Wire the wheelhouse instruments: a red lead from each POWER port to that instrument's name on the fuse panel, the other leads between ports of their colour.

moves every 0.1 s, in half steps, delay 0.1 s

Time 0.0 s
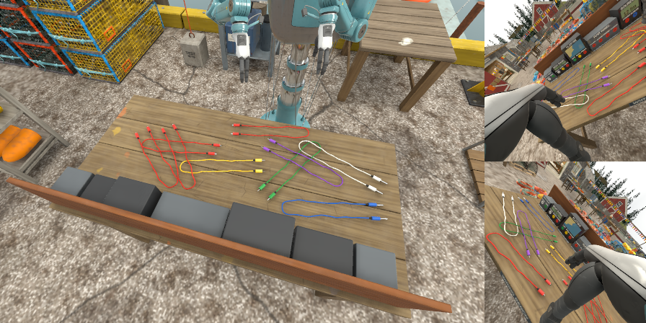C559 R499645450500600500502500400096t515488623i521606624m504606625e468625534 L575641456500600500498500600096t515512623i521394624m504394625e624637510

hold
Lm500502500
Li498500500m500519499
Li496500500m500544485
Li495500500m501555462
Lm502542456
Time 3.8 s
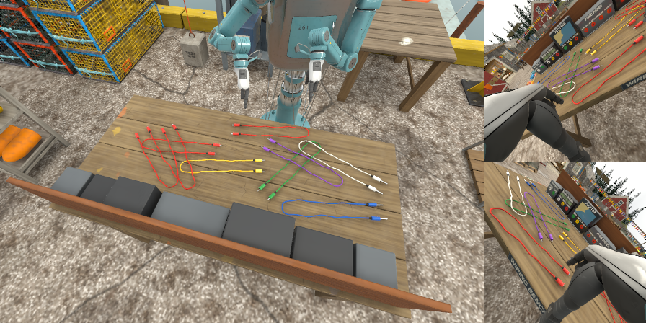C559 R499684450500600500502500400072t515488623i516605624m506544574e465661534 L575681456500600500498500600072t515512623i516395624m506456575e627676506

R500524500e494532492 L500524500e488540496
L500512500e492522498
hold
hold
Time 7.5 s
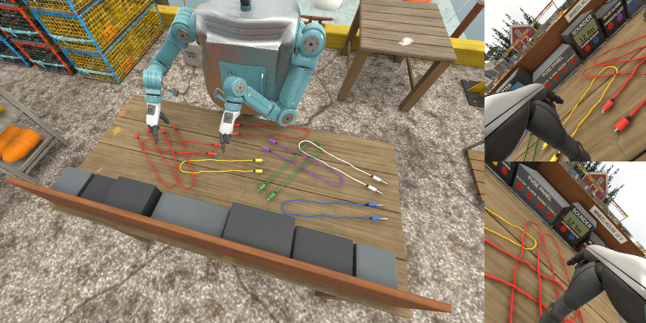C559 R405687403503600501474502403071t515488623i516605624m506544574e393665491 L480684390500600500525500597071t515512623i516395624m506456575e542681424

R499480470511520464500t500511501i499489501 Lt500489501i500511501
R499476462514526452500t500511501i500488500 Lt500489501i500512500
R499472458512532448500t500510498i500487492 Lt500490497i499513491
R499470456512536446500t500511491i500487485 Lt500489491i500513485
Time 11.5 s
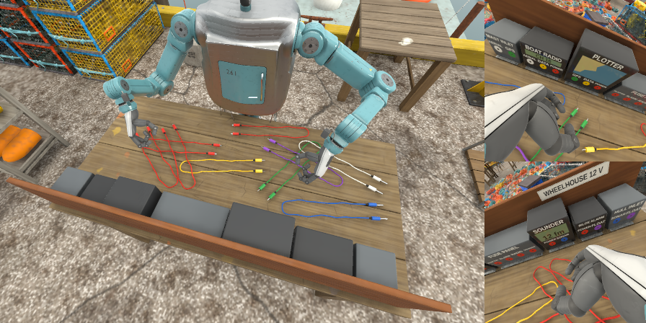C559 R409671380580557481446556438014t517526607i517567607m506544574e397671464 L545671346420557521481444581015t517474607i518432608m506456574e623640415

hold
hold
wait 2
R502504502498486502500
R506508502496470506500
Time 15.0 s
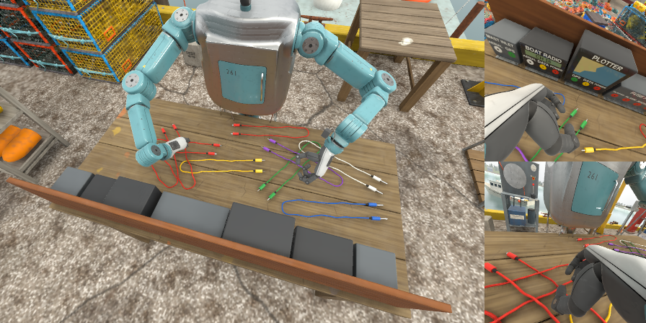C559 R424696387475589537583499556014t517526607i517567607m506544574e399636417 L545671346420556521482444581015t517474607i518432608m506456574e622640415

B499473499
B499460498
B499450498
B499444499
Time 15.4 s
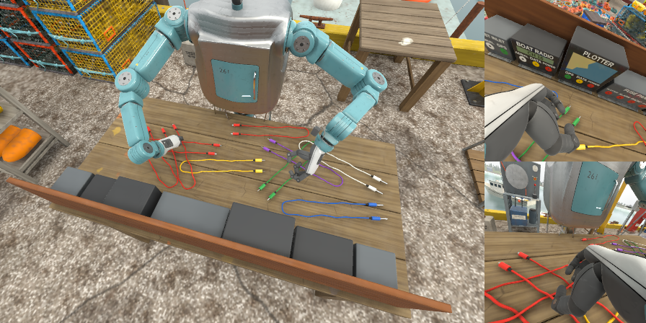C559 R411696391475589537583500556014t517526607i517567607m506544574e383636422 L531671350420556521482444581015t517474607i518432608m506456574e606640419

B499442499
B499443498
B499448498
B499456498
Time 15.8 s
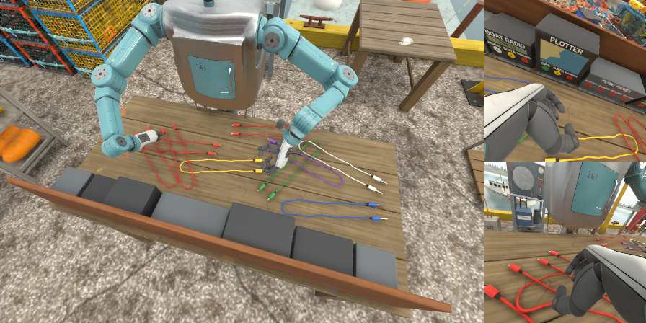C559 R385696399476589538583499555014t517526607i517567607m506544574e358636429 L506671356420557522482444581015t517474607i518432608m506456574e581640425

B500468499
B500481500
hold
hold
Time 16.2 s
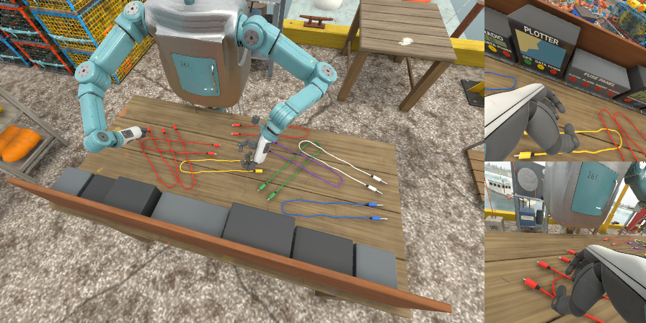C559 R373696402476589538583499555014t517526607i517567607m506544574e348636432 L493671360421557522482444581015t517474607i518432608m506456574e572640427

hold
hold
hold
hold
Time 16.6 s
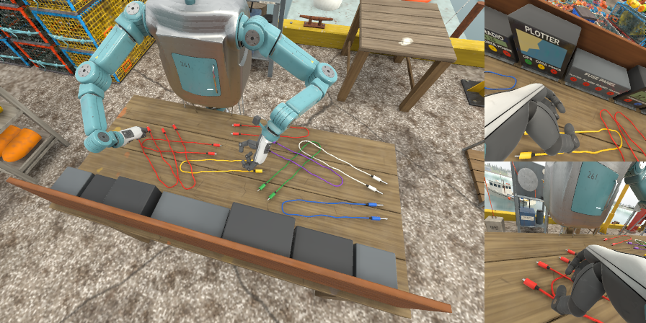C559 R374696402476589538583499555014t517526607i517567607m506544574e349636432 L494671359420557522483444581015t517474607i518432608m506456574e572640427

hold
R492514512500502500500
R479532527500504500500
R467552543500506502500
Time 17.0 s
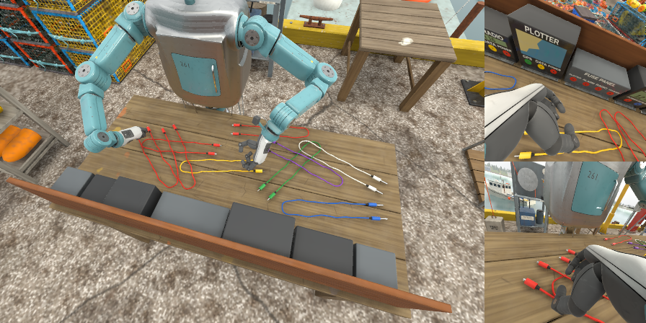C559 R372699405476589538584500554014t517526607i517567607m506544574e347638434 L494671359420556522483444581015t517474607i518432608m506456574e572640427

R460564551500506502500
R464560547
R475548535500502500500
R487532520500502500500
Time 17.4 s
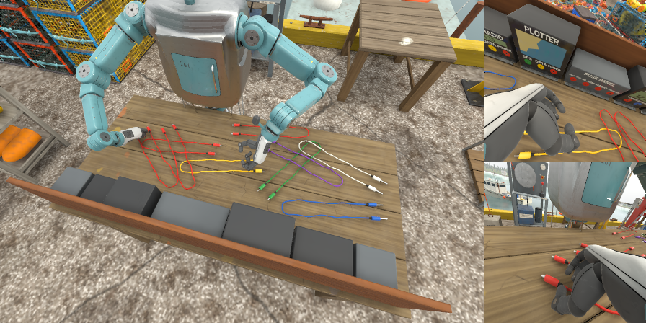C559 R365711414476589539586500552014t517526607i517567607m506544574e342643442 L494671360420557522483444581015t517474607i518432608m506456574e572640427

R494518508
R498508502
hold
hold
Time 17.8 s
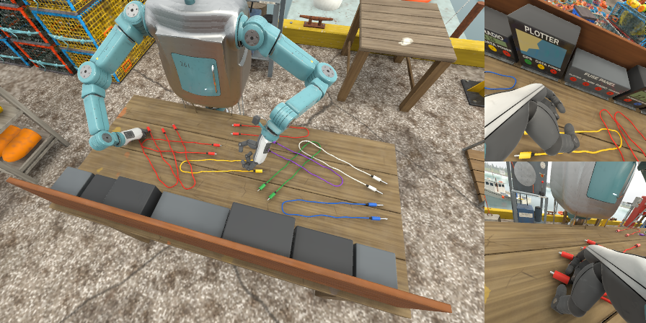C559 R364713415477589539586500551014t517527606i517567607m506543574e342643443 L494671360420556522483444581015t517474607i518432608m506456574e572640427

Rt500504500i500497500
Rt500505500i500496500
Ri500495500
Ri501496500
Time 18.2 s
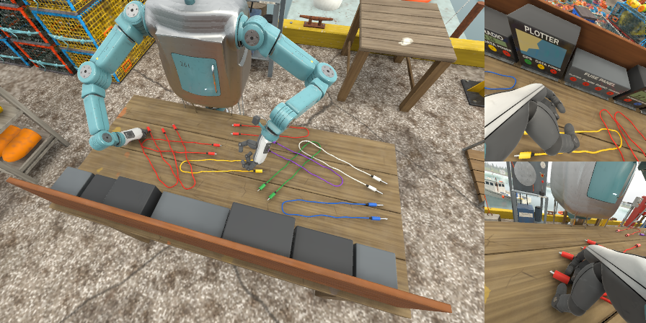C559 R364713415477589539586500551009t518530606i518564607m506543574e342644443 L494671360420556522483444581015t517474607i518432608m506456574e572640427

Ri501496501
Rt500501501i501496501
Rt500502501i500496501
Rt500503500i500495500
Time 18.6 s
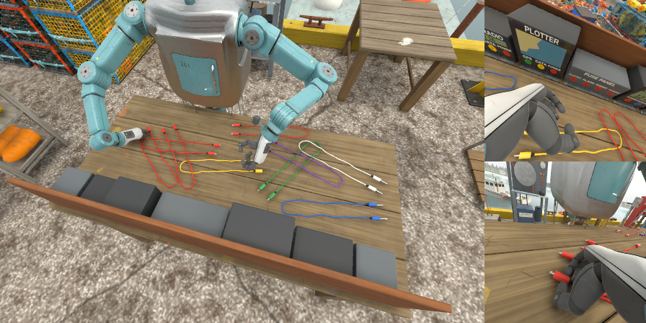C559 R364713415477589539586500551005t518532606i519560608m506543574e342644443 L494671360420556522483444581015t517474607i518432608m506456574e572640427

Rt499504500i500495500
Rt500505497i501495497m500500499
Rt501514493i503487492m500500497
Rt502521486i504480485
R500500500t503522486i505480486m500500497
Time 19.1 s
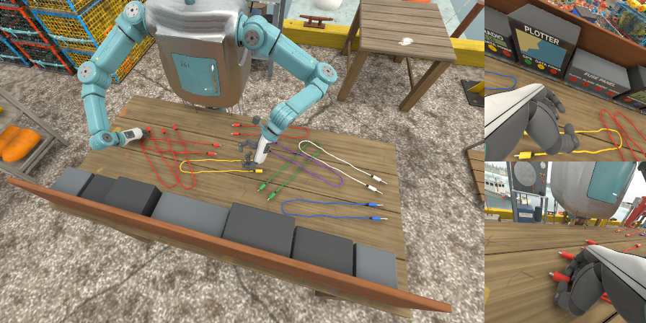C559 R364713415477589539586500551001t518535605i519557607m506544572e342644443 L494671360420557522483444581015t517474607i518432608m506456574e572640427

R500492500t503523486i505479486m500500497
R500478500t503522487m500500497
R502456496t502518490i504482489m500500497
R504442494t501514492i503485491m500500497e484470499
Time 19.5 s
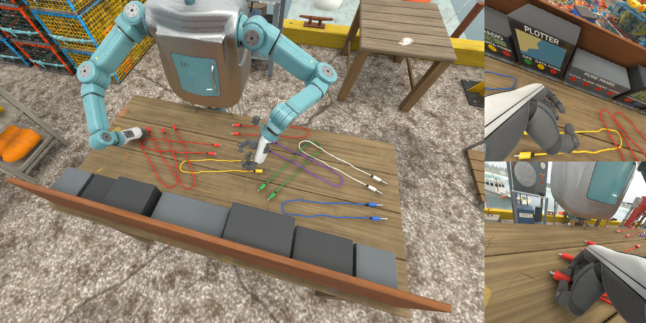C559 R364709415477589539586500551000t518535606i519557607m506544568e340642444 L494671359420557522483444581015t517474607i518432608m506456574e572640427

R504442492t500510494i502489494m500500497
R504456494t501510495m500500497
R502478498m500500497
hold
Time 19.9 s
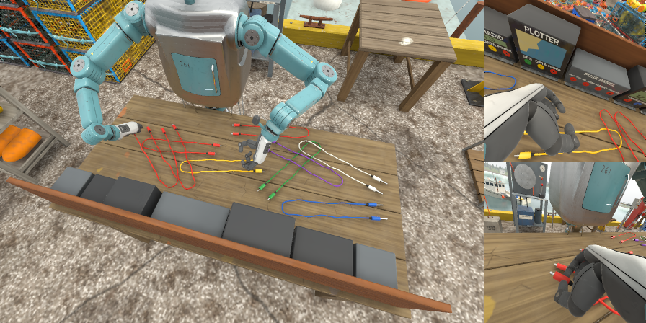C559 R365700414476589539586500551001t518535606i518557607m506544565e338637443 L494671359420557522483444581015t517474607i518432608m506456574e572639427

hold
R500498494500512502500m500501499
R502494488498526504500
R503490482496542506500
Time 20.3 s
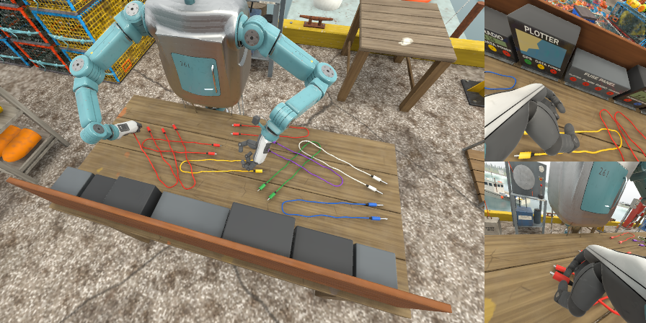C559 R365699413479589540590502543001t518535606i518557607m506544563e337637444 L494671359420556522483444581015t517474607i518432608m506456574e572639427

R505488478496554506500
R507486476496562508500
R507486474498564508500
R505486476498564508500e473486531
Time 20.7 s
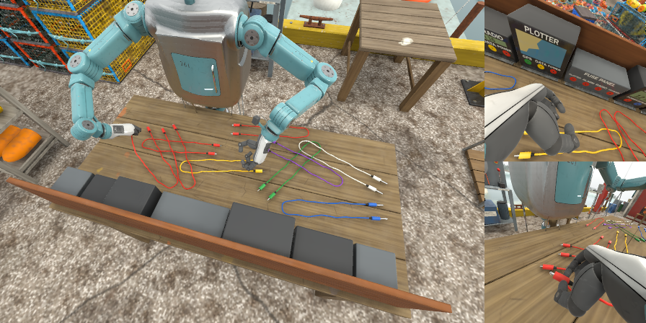C559 R367696408492589544600508501001t518535606i519557607m506545563e333636450 L494671359420556522483444581015t517474607i518432608m506456574e572639427

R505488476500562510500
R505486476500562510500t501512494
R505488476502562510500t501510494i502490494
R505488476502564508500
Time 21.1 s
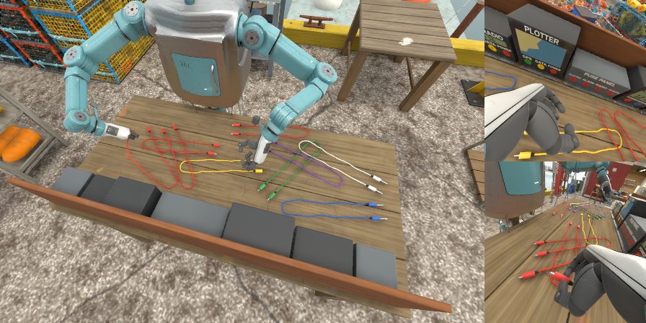C559 R369693403506589545589515457001t518535606i518557607m506545563e328633456 L494671359420556522483444581015t517474607i518432608m506456574e572640427

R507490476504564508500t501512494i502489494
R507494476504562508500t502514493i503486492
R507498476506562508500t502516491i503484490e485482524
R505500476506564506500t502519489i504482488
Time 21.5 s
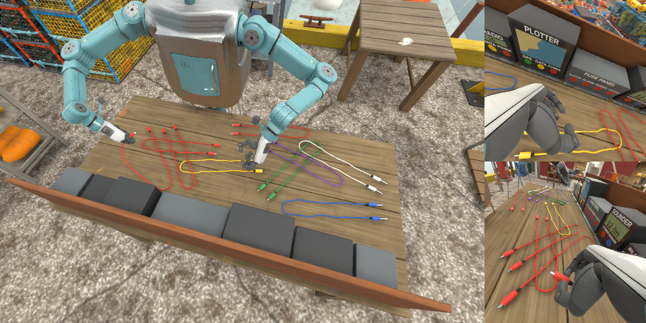C559 R371692397521589541560522423001t518535606i519557607m506545563e325631462 L494671360420556522483444581015t517474607i518432608m506456574e572640427

R505500476508564506500t503521487i505481486
R507500478508564504500t503523485i504479484
R507500478508564504500
R507500476508562502500
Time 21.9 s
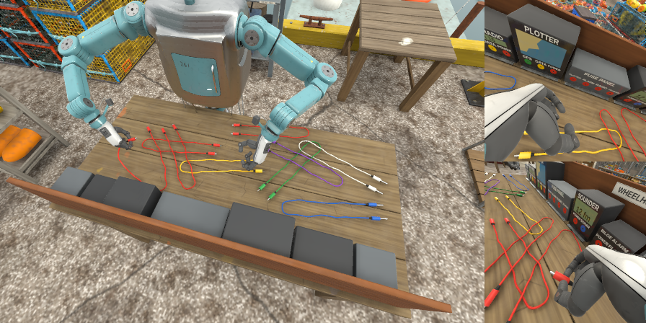C559 R372692392535588533518529406001t518535606i519557607m506545563e323629465 L494671359420557522483444581015t517474607i518432608m506456574e572640427

R509500476510562502500
R509500478510564500500
R509500478510564500500
R507500478510564498500
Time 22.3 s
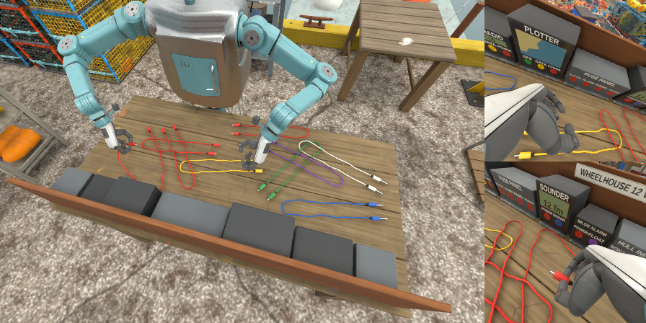C559 R374692388545586522480534408001t518535606i519557607m506545563e324629463 L494671359420557522483444581015t517474607i518432608m506456574e572640427

R507502476510564498500
R509502476508564496500e513506474
R509504476508564496500
R509506478508562494500
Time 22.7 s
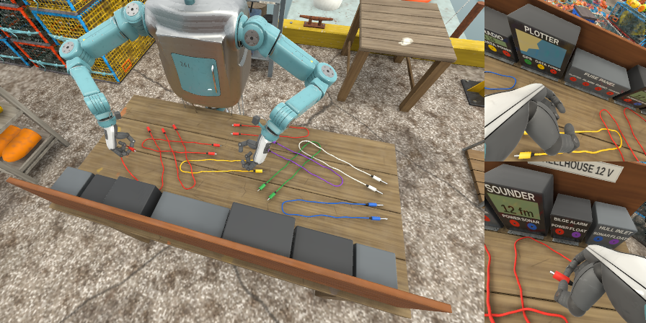C559 R376692382553584505442541429001t518535606i519557608m506545563e326631458 L494671359420557522483444581015t517474607i518432608m506456574e572639427

R509508478506562494500
R509508476506564492500
R509508476506564492500
R509508476504564492500e525516467
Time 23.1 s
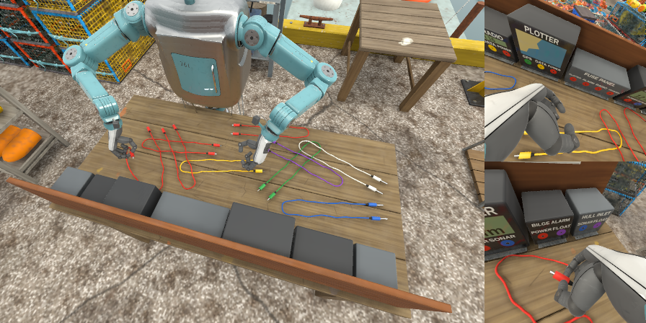C559 R378693376555582484419547464001t518535606i519557608m506545563e331635452 L494671360420557522482444581015t517474607i518432608m506456574e572639427

R509508476502562492500e527514467
R509508476502562490500
R509510476502560490500
R505520468500550494500
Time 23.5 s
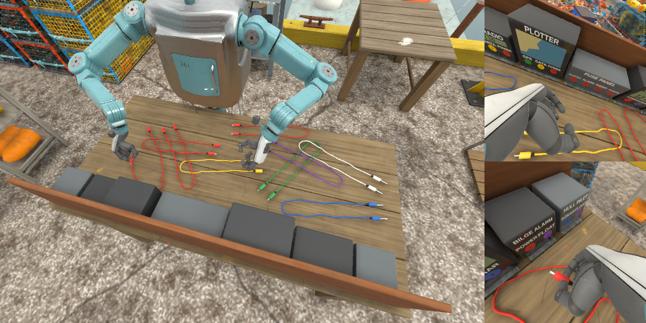C559 R380695370546579459416554509001t518535606i519557608m506545563e337639446 L494671360420557522482444581015t517474607i518432608m506456574e572639427

R497530458500536496500
R490534450500520498500t503520487i504480486
R486528447t503522485i505479484
R487518456
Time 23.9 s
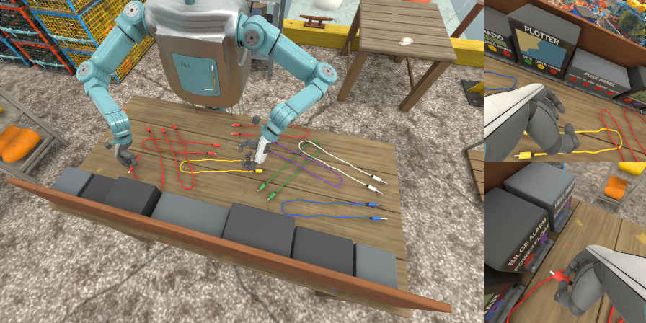C559 R378701361540578452420555523001t518535606i519557608m506545563e345643439 L494671359420557522482444581015t517474607i518432608m506456574e572639427

R491506470
R495500484t503521487i505480486
R498500496t502517490i504483489m500501498
Rt502513493i503486492
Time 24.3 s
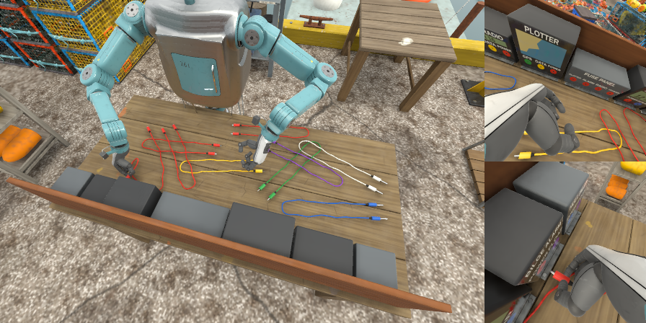C559 R377703355540578452420555523001t518535606i518557608m506545563e347643437 L494671359420557522483444581015t517474607i518432608m506456574e572639427

Rt501509495i502490494
R500500500
R498500496502498498500t501510495m500500501
R496500490508496496500e506488486
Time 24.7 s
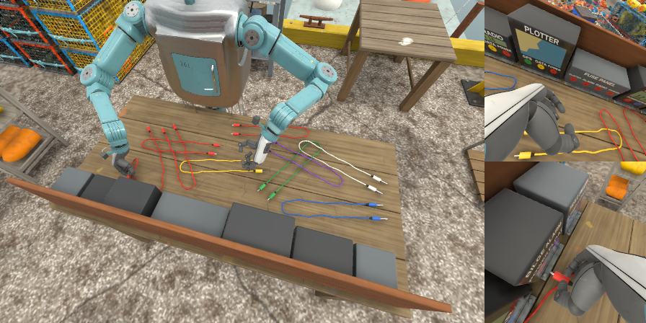C559 R377703355541578453420556523002t518534606i518557608m506546561e347643437 L494671360420557522483444581015t517474607i518432608m506456574e572639427

R496498486510494496500
R496498486508496496500
R498500492504498498500
R498500496
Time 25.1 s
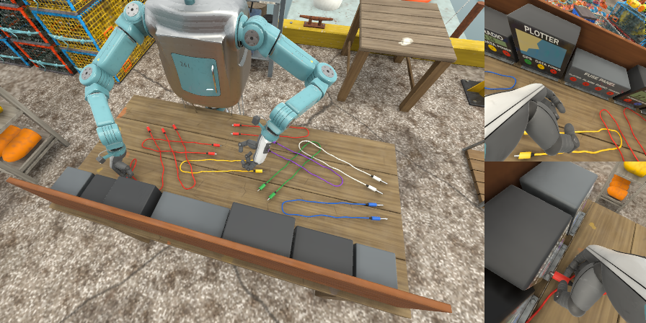C559 R376703353544580458421556524002t518534606i519557608m506546562e349641434 L494671359420557522483444581015t517474607i518432608m506456574e572640427

hold
hold
hold
R500500498
R498500496
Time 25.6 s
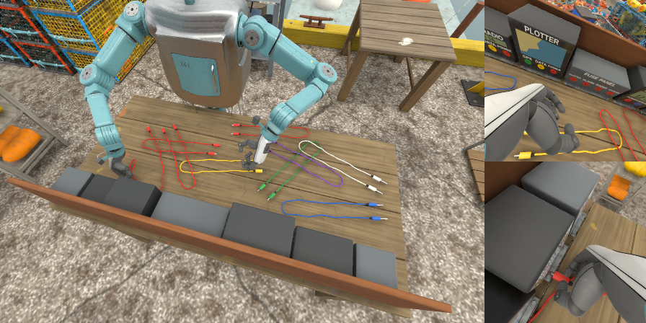C559 R376703352544580458421556523002t518534606i519557608m506546562e350641434 L494671360420557522483444581015t517474607i518432608m506456574e572640427

R496500492
R494500488
R496498488
R498498490500500500500
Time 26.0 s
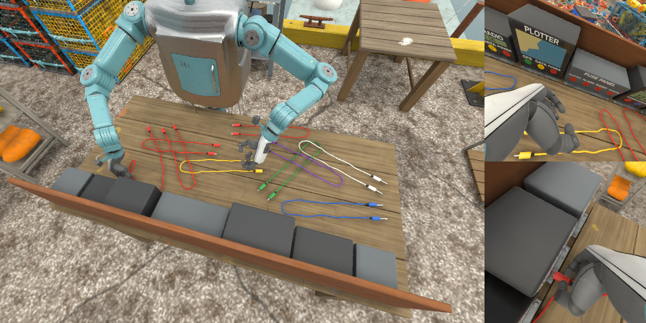C559 R375703351544580458421556524002t518535606i519557607m506546562e351640432 L494671360420557522483444581015t517474607i518432608m506456574e572640427

Rt502513493i503488492
Rt502515492i503485491
Rt503517490i504483489
Rt503519488i504482487
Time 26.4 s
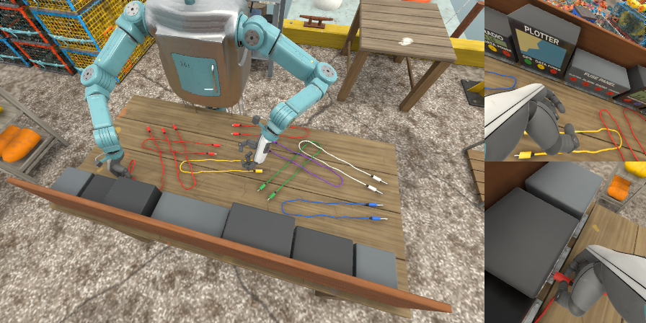C559 R375703350544580459421556524001t518535606i519557607m506546562e351640432 L494671360420557522483444581015t517474607i518432608m506456574e572640427

Rt503522487i505480486
R498500494t503523486i505479484
R498500490498502500500
R499498484496504502500t504522486
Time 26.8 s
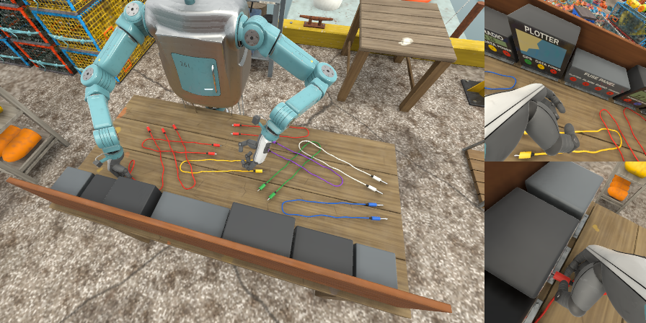C559 R375703350543580458421556524001t517535606i518557607m506546562e351640432 L494670360420557522483444581015t517474607i518432608m506456574e572640427

R499498478492504502500
R499496476492504502500
R497496474492504502500
R497496478
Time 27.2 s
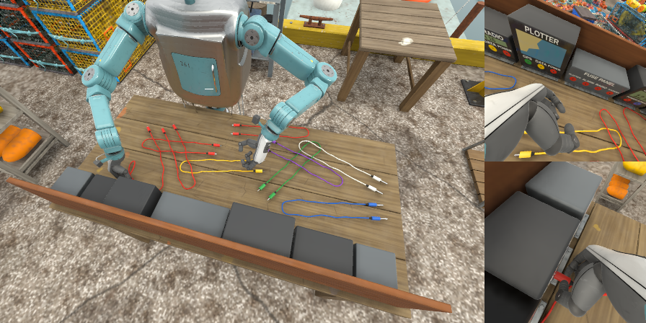C559 R375703348541579454421556524001t516536605i518557607m506546562e352641432 L494670360420557522483444581015t517474607i518432608m506456574e572640427

R499494482
hold
hold
R500496492t502512494i502488493 L480506505498508498500
R502498502t501500500i500499500 L457512517494516496500
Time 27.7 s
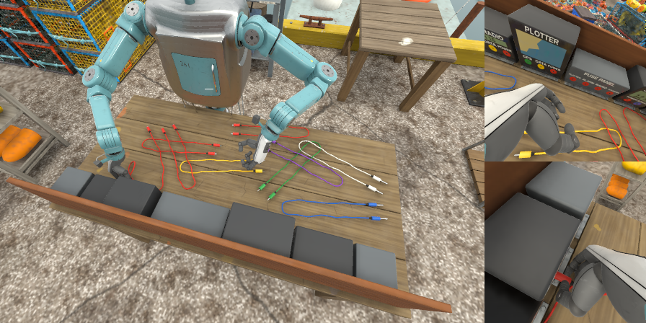C559 R375703348541578453421556524001t516536605i518558607m506546562e352641432 L494670360421557522483444581015t517474607i518432608m506456574e572640427

R502500502t500499500i500501500 L427516530490526494500
Rt500498500 L407520541486534492500
Rt500498499i500501499 L394522544484540491500
R502500500t500497500i500501500 L392522546484540491500
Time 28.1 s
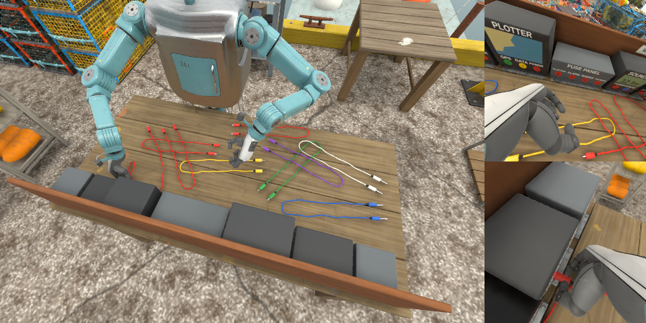C559 R375703348541578452421556524004t516534605i518560608m506546562e351641432 L477674367430563533498452588015t517474607i518432608m506456574e563649421

R504492504t500491501i499508500m500499504 L392522548484540493500
R504480512t500493501i499509500m500499506 L392522548482540495500
R505464526500498500500i499509499 L394524548482538495500
R503450542498496500500i500503500m500500506e457480527 L392522548482538495500
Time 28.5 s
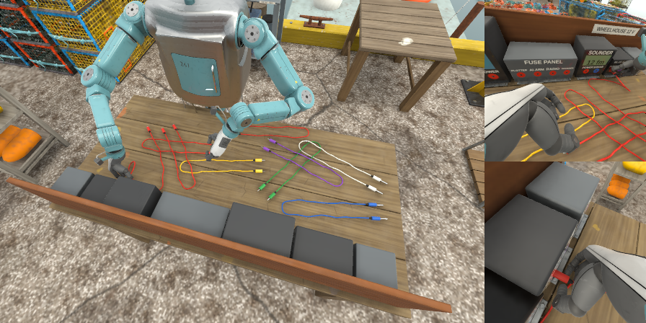C559 R376699351541578453421556523016t516526606i517569607m506544567e349640434 L452680379446572544526464590015t517474607i518432608m506456574e547659413

R492444560492482502500t501500500i500499500m500500505e434476550 L392522548482538497500
R478446573486468502500m500499505e417476577 L392522548480538499500
R463452583480454501500i500498500 L392524548480538499500
R455454587478446499500m500499502 L392522548482538501500
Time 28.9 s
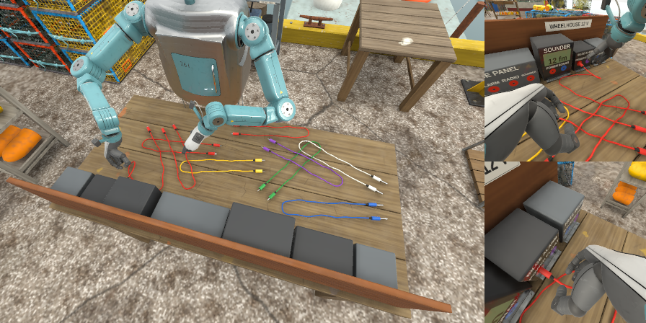C559 R373688363548575454418556506015t517526606i517568607m506544573e332635450 L433685389459578547547474584015t517474607i518432608m506456574e528664408

R451454588476444495500m500500501 L392522548482536503500
R451454588476444491500 L392522548482536503500
R451456588478444489500 L392522548482536505500
R453456582480446487500 L392522548482536505500
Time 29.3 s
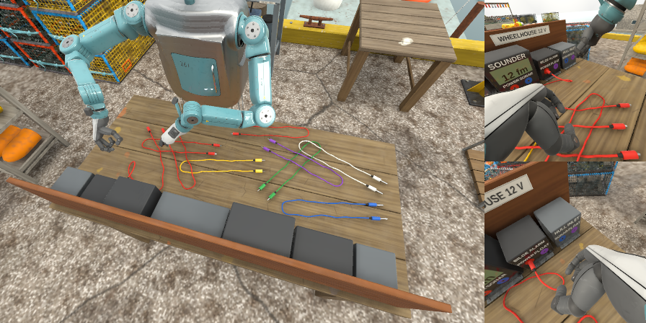C559 R363677385569564467428556459014t517526606i517568607m506543574e319625478 L407691400472584546572487569015t517474607i518432608m506456574e508666406

R462464565484456487500 L394522548482536507500
R471474543488470490500 L400522547484534507500
R483486521494484494500 L421518537486526508500
R494496508498494498500 L443512524490516506500
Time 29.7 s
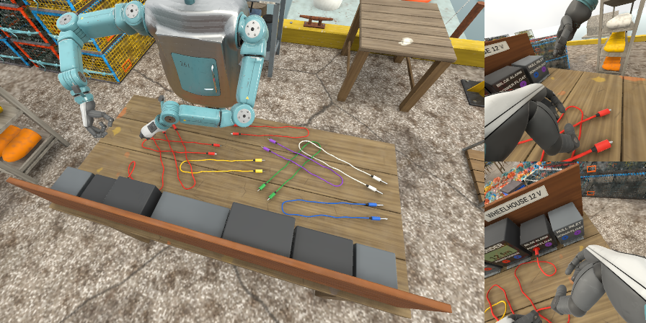C559 R357671395580557479444556439014t517526606i517568607m506543574e318618492 L387695410479589541587497550015t517474607i518432608m506456574e490665408

L472506511496508504500
hold
hold
hold
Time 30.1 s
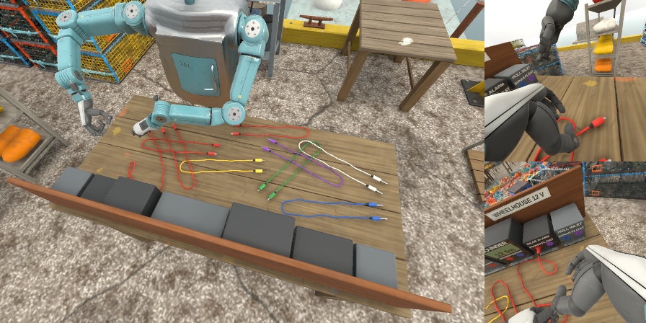C559 R357671396580557480444556439014t517526606i517568607m506543574e318618492 L383696411479589540588500547015t517474607i518432608m506456574e487664409

L500500500
L498502502e502496494
L494514514e498496494
L487530528500498500500e494498500
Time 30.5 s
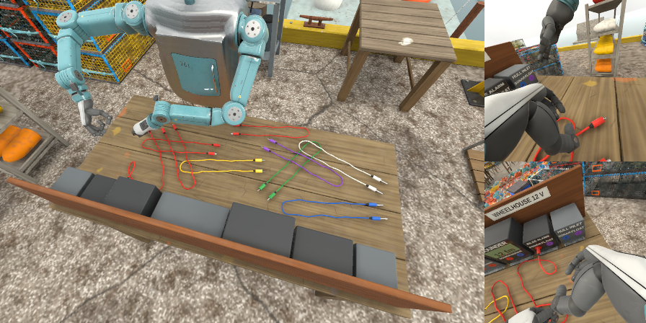C559 R357671396580557480444556439014t517526606i517568607m506543574e318618492 L383697412479589540588500547015t517474607i518432608m506456574e487664408

L478548547500494500500e486498504
L472560557500494502500e478496507
L476558549500496502500e478496509
L483546535e480498509
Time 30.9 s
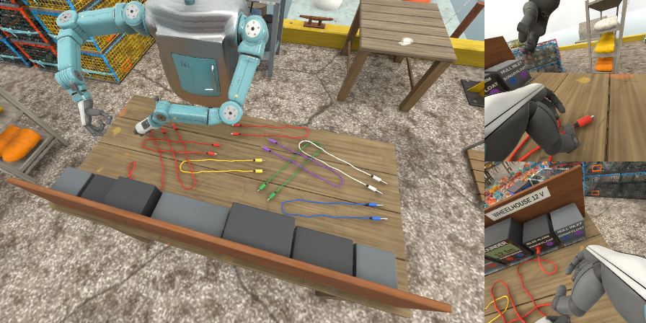C559 R357671396580557480444556439014t517526606i517568607m506543574e318618492 L378707422477589539587500550015t517474607i518432608m506456574e483663409

L489532520500498500500e486500508
L494518510
hold
hold
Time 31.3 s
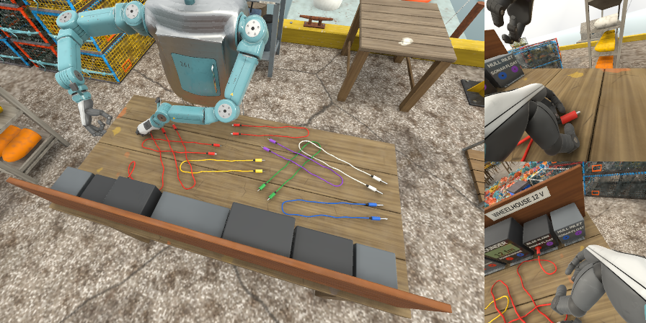C559 R357671396580557480444556439014t517526606i517568607m506543574e318618492 L376713425477589539586500551015t517474606i518432608m506456574e481663411

hold
Lt500496500i500504500
Lt500495500i500505500
Li500505500
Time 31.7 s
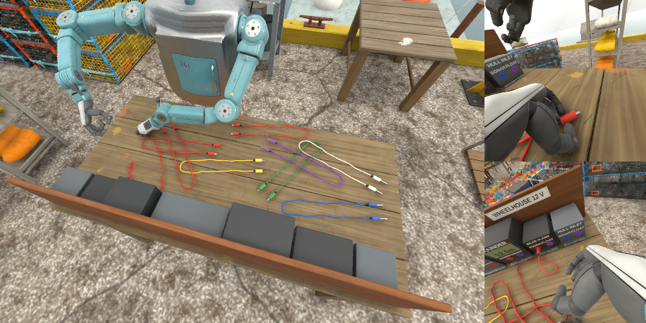C559 R357671396580557480444556439014t517526606i517568607m506543574e318618492 L376713425477589539586500551012t518472606i518434608m506456574e481663411

Li500505500
Li501505500
Lt500498500i501505500
L500502500t500497500i501505500
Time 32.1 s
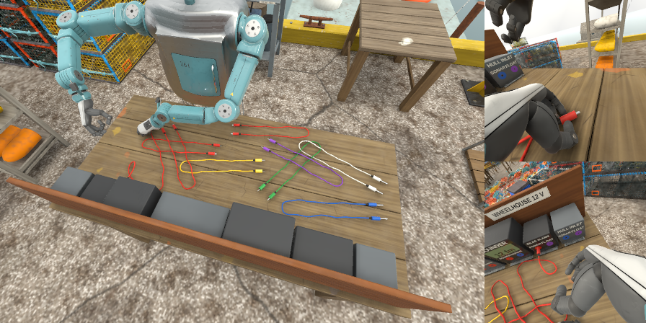C559 R357671396580557480444556439014t517526606i517568607m506543574e318618492 L376713425477589539586500551006t518469606i518440608m506456574e481663411

Li501505500
Lt500495497i501506496m500500499
Lt501485492i502514491m500500497
Lt502480487i504518486
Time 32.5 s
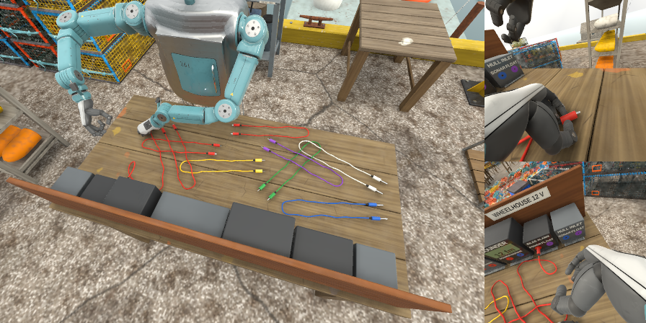C559 R357671396580557480444556439014t517526606i517568607m506543574e318618492 L376713425477589539586500551002t518467606i519443608m506456574e481663411

Lt502484491i503515490m500500497
L500498500t501486493i501514492m500500497
L500492500t501490496i502511495m500500497
L500478498m500500497
